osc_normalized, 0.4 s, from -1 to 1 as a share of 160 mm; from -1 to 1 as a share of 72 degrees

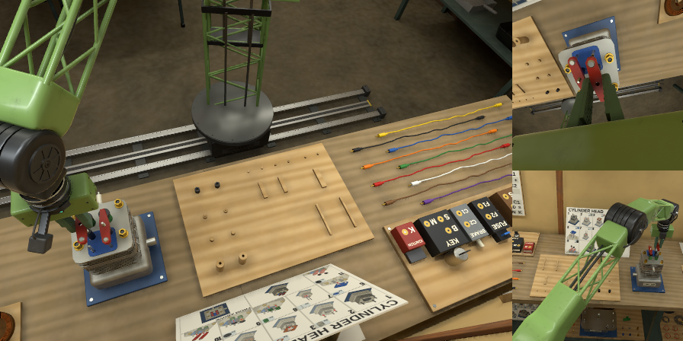R 1089 -312 248, 0 0 -100, 30 -95 0, 17. Base. Camera 1339 -40 864, -53 9 -85, 4 100 9

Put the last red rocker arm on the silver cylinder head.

[0.002, 0.003, -0.071, 0.000, 0.000, 0.000, 0.99, 0.000, 0.000, 0.000]
